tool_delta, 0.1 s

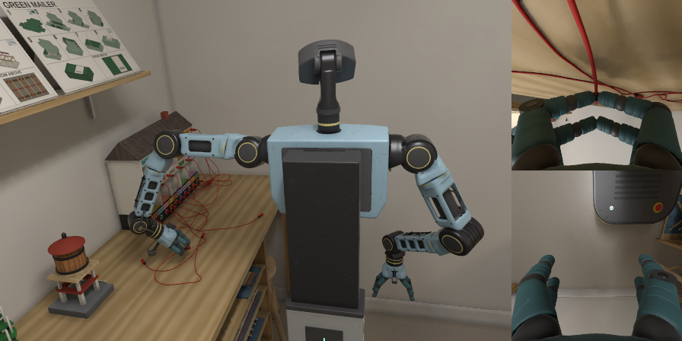R 429 1023 1261, 0 100 0, -96 0 27, 112, tips 19 -66 131, 19 66 131, -19 66 131, -19 -66 131. L -319 799 1322, 63 70 33, -46 0 89, 2, tips 19 9 109, 19 -10 109, -19 -6 108, -19 6 108. Base. Camera 1681, -3 36 93, 100 8 0

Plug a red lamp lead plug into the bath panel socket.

R500500500r500500500 L494501494500499500498t500497498i500504497m500502498r500498499 B500500500
